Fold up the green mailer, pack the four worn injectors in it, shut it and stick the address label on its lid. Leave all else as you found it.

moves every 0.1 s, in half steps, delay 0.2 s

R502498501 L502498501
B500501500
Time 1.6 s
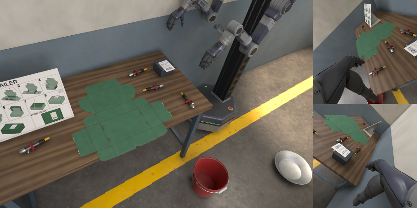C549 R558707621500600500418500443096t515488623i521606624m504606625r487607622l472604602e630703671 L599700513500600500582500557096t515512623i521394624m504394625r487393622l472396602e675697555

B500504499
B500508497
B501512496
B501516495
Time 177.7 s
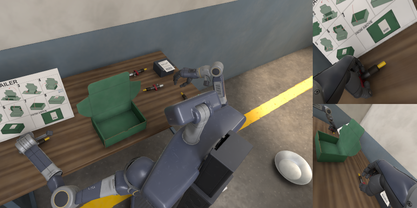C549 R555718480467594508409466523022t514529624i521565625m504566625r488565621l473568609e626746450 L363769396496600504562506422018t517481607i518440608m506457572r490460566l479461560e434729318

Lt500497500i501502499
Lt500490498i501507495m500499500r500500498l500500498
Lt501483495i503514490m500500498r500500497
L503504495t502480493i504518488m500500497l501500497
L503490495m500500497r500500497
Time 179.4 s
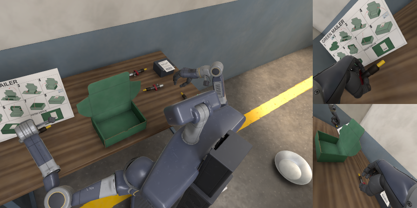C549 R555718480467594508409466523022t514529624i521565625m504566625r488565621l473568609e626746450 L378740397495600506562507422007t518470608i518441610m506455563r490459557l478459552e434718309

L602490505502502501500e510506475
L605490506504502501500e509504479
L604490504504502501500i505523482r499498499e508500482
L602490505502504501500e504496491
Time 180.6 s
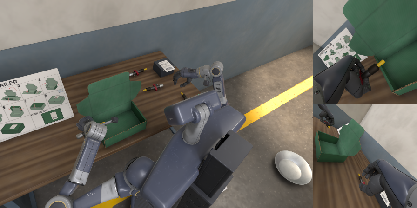C549 R555718480467594509409466523022t514529624i521565625m504566625r488565621l473568609e626746450 L445735404491599513557516419007t518470608i518441610m506455562r489457555l478458551e433714310

L568512571502502501500e488476615
L561514577502502501500e499484618
L555514579505502503500e506488612
L547512569
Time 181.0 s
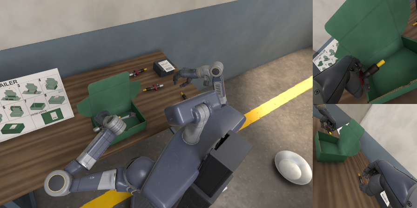C549 R555718480467594508409466523022t514529624i521565625m504566625r488565621l473568609e626746450 L462738419490598515555518419007t518470608i518441609m506455562r489457555l478458551e430709335

L536508553502502501500
L522504527
hold
Lt499485490
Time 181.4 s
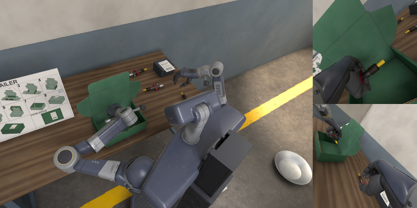C549 R555719480467594508409466523022t514529624i521565625m504566625r488565621l473568609e626746450 L471741433489598517554520418007t518470608i518441609m506455562r489457555l478458551e433709351

hold
hold
hold
L494522508
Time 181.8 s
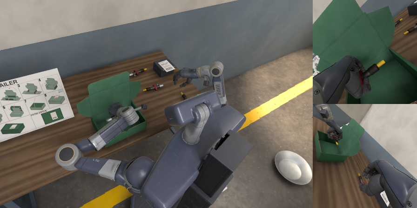C549 R555718480467594508409466523022t514529624i521565625m504566625r488565621l473568609e626746450 L471741433489598517554520418007t518470608i518441610m506455562r489457555l478458551e433709351

L486550518e500528498
L483568523e502532500
L481570523e501532498
L486560518
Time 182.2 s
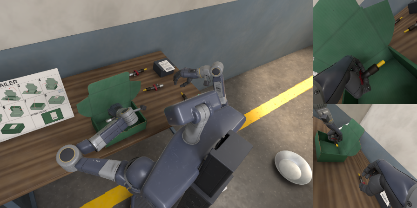C549 R555719480467594508409466523022t514529624i521565625m504566625r488565621l473568609e626746450 L469749436489598517554520418007t517470608i518441610m506455562r489457555l478458551e433714351

L493548512
L495534505t499485491i505524481
L498528500
L500526498
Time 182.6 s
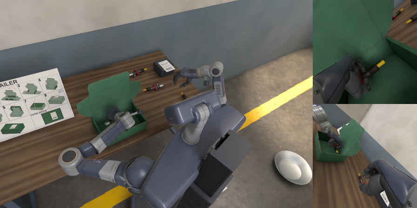C549 R555718480467594508409466523022t514529624i521565625m504566625r488565621l473568609e626746450 L466762441489598517554520418007t517470608i518441610m506455562r489457555l478458551e434720351

L501524498e502510500
L501514496e500500500
hold
hold
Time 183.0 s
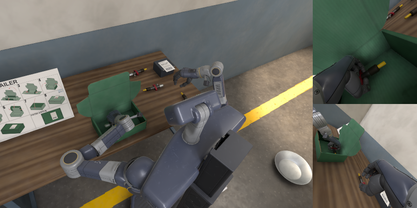C549 R555718480467594508409466523022t514529624i521565625m504566625r488565621l473568609e626746450 L466768441489598517554521418007t516470607i519441610m506455562r489457555l478458551e434723351

hold
Rt500498501i500502501m500499500 L499502496
Rt500490502i499512502m501492494r500496498l500499500
Rt500476502i497526502m501479476r501482485l503487495
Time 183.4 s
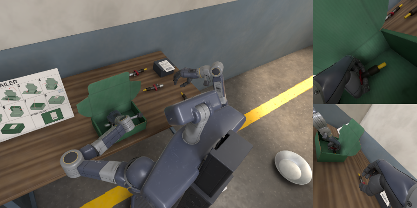C549 R555718480467594508409466523022t514528624i521565625m504566625r488565621l473568609e626746450 L466768441489598517554521418007t516470607i519441610m506455562r489457555l478458551e434722351

Rt500467500i495534499m502478459r502473464l507473479
Rt501469497i496528496m501487462r502480454l507472460
Rm501500475r501492465l503485459
Ri499506498m501501488r500501480l500498475
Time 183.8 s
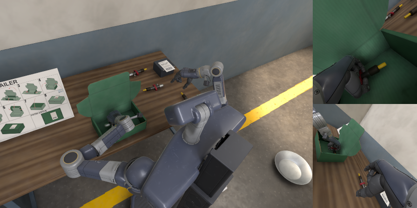C549 R555718480467594508409466523059t514497625i517600626m505542587r490539587l479541588e626746450 L466768441489598517554521418007t516470607i519441610m506455562r489457555l478458551e434722351

Rr500500495l499503490
Rm500499497r500500498l500501497
Rr500500498
Rr500500498l500500498 Lt502486492i505524480
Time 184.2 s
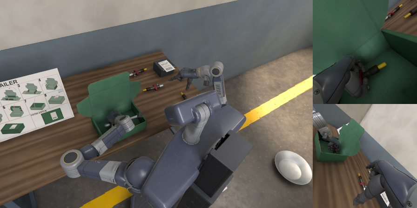C549 R555718480467594508409466523071t515488623i516605624m506543575r490539569l478539562e626746450 L466768441489598517554521418007t516470607i519441610m506455562r489457555l478458551e434722351

R492502508500504500500t500512501i500492501r500501498 L499504496t501492497i502514491
R479510530500508498500t500516500i500489501 Lt499500500i500501500
R464518553500514498500t500514498i500488501 L500502498t499502500i499499500
R453522568500518498500t499510493i499487492 Lt500503500i497498500
R449524575500520498500t500512486i499486486e476494527 Lt500504500i499497499
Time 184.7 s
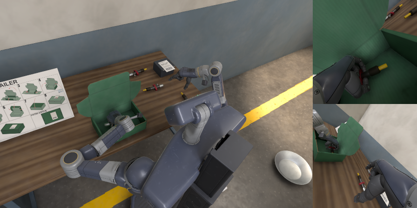C549 R552720485468594509410466527054t515501624i516596625m506543574r490540566l478540560e624746452 L466768441489598517554521418008t515470607i521440610m506455562r489457555l478458551e434723351

R448524578500520498500t501511485i501487483e475490529 L499498496t500507500i498490499m500501503r500501502l500501501
R448524578500520498500t501506495i501495497e469492531 L502486491t501509500i498489498m500501506r501504504l501503503
R446524578500520498500t500510496i501491498m500500498r500501498l501500498e469490531 L505466488t501503499i498490497r500501505l500501504
R448524578500520498500t499501499i499500499m500501500r500501500l501499500 L508446483t502497499i498495497m500500506r500501503l501501503
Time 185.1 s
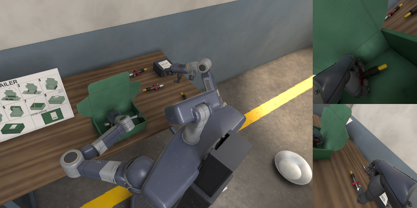C549 R541726502471595512414469540031t516515610i516578610m506543574r490540566l478540560e618744459 L466768441489598517554520418017t515476607i518434609m506455564r490457556l478459551e434722350

R448524578501522498500t500507497i501492494m500500498r500500498l501500498 L511430479i499501499m500500506r500500506l501501506
R448524578501522498500t501513496i502487493m500500497r500500497l500500497 L515424478i500503501e494460500
R448524578500520498500t501498498i500502498m500500501r500500501l500500501 L515422478i500504501m500500503r500501505e497456503
R448524578500520498500r500500502l500500502 L513428478r500500502e499460502
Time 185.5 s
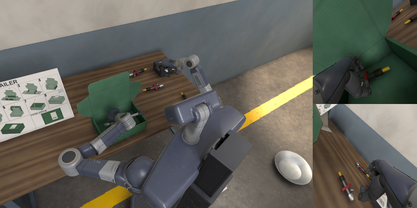C549 R529732520475596515421471553023t516521608i516573608m506544573r490540565l479539559e609741466 L468755437489598517554521418019t517476606i517428607m506456572r490459563l479461557e433715350

R446524578501522498500r500500502l500500502 L511440481
R446524578501522498500r500500501 L507460488
R448524578500520498500 L504482493m500500501
R448524578500520498500e437470527
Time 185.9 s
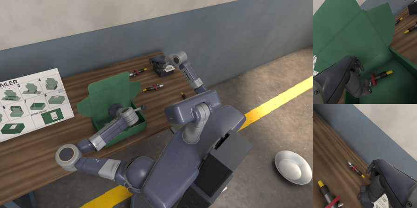C549 R517738538480596517429473565027t517518606i516576607m506544574r490540566l478539559e597736473 L471741433489598517554521418016t517475606i517431607m506456574r490460566l479461559e433708351

R448522578501522498500e432464524 L500500498
R452520570502520500500e426468519
R458516560502516500500e429470512
R473510540502512500500e448478507
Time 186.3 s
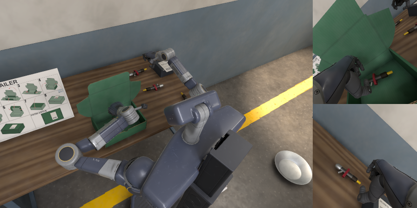C549 R506744556485597519439476576028t517518606i516577607m506544574r490540566l478539559e582729478 L471740433489598517554520418016t517475606i517431607m506456574r490460566l479461559e433708351

R488502516e476490502
hold
hold
hold
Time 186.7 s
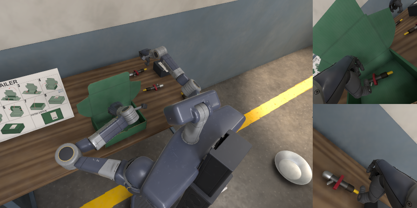C549 R501747563486597520444476579028t517517606i516577607m506544574r490540566l478539559e575726479 L471740433489598517554520418016t517475606i517431607m506456574r490460566l479461559e433708351

R501498498
hold
R500496498 L500500498
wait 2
L500498498
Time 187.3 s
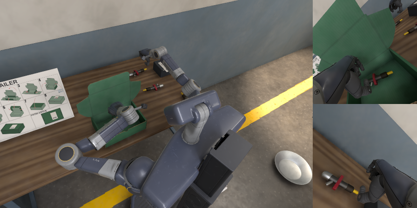C549 R501746563486597520444475579028t517517606i516577607m506544574r490540566l478539559e575726479 L471740433489598517554520418016t517475606i517431607m506456574r490460566l479461559e433708351

hold
R499500496
R491516490
R481536482
R472554478500502500500
R469562477
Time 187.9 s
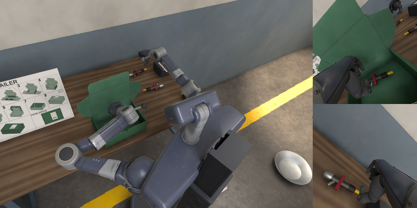C549 R499750562486597520444475579028t517517606i516577607m506544574r490540566l478539559e575729478 L471740433489598517554520418016t517475606i517431607m506456574r490460566l479461559e433708351

R474554480
R484542486
R492534492
R497532495e497508497
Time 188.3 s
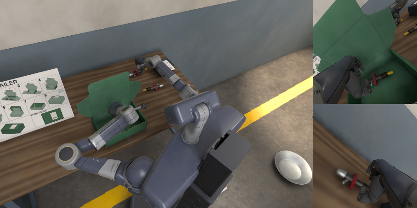C549 R493763558486597520445476580028t517517606i516577607m506544574r490540566l478539559e573735476 L471740433489598517554520418016t517475606i517431607m506456574r490460566l479461559e433708351

R499528496
R501526498
R501516498
hold
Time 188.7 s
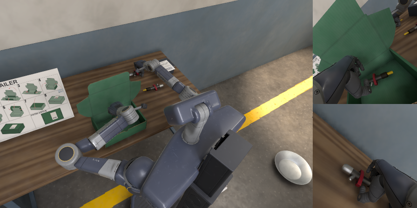C549 R492769558486597520445475580028t516518606i516577607m506544574r490540566l478539559e573737475 L471740433489598517554520418016t517475606i517431607m506456574r490460566l479461559e433708351

hold
Rt500503500i500496500
Rt501504500i501495500
hold
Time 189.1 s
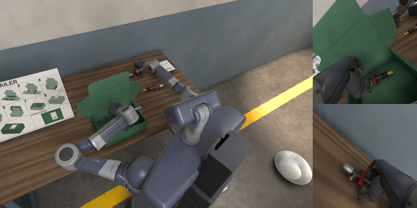C549 R492769557486597520445476580027t516518606i516576607m506544574r490540566l478539559e573737475 L471740433489598517554520418016t517475606i517431607m506456574r490460566l479461559e433708351

Ri501495500
Rt501503500i500495500
hold
Rt500498500i500496500
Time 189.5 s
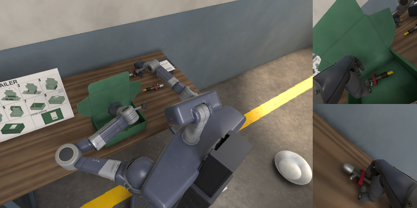C549 R493769557487597520445476580021t516520606i517569607m506544574r490540566l478539559e573737475 L471740433489598517554520418016t517475606i517431607m506456574r490460566l479461559e433708351

Ri501496500
Ri501495500
Rt500498501i500495500
Ri500495501
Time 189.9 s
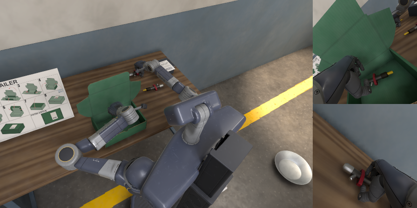C549 R492769558487597520445476580020t516520606i518565607m506544574r490540566l478539559e572737475 L471740433489598517554520418016t517475606i517431607m506456574r490460566l479461559e433708351

Ri500495501
Ri500495500
Rt500499500i500499499
Rt501505499i501495496m500500499r500500499l501500499
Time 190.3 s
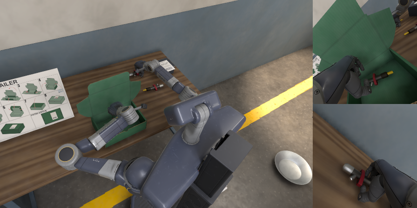C549 R492769557486597520445476580018t516519606i518560609m506544574r490540566l478539559e572737475 L471740433489598517554520418016t517475606i517431607m506456574r490460566l479461559e433708351

Rt501513497i502489493m500500497r500500497l501500497
Rt502520495i504483489
Rt502518494i503484490m500500497r500500497
R500504498t502519493i504481489m500500497r500500497l500500498 L499498494
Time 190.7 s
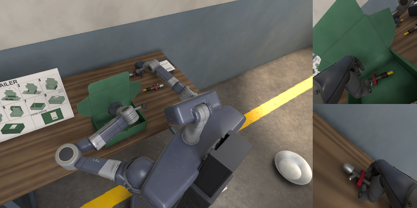C549 R493769557487597520445476580009t517526606i519556606m506544572r490540564l479539557e572737475 L471740433489598517554520418016t517475606i517431607m506456574r490460566l479461559e433708351

R501492498t502518492i504479487m500500497l501500498 L486490477502502501500
R502478500i504478486m500500497r500500497l501501498 L472482454
R500460500m500500497r500500497l500501498 L458474434504504501500e486500406
R499442496 L451468422505506503500e490506383
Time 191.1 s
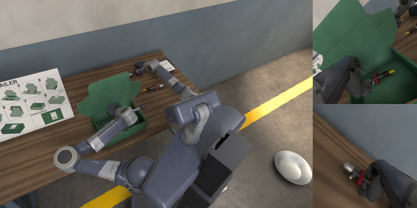C549 R493768558487597520445476580007t517529607i519558609m506544568r490540561l479540555e573737475 L468738428488598518553522418016t517475606i517431607m506456574r490460566l479461559e431709344

R500422494i505477483m500500497r500501497l500500498 L449468416505506505500e500518374
R502408493 L449468416505506503500e515522372
R511406485500498502500m500501497l500501498 L450468418505506503500e527528371
R521414470500494502500 L450468420505504503500
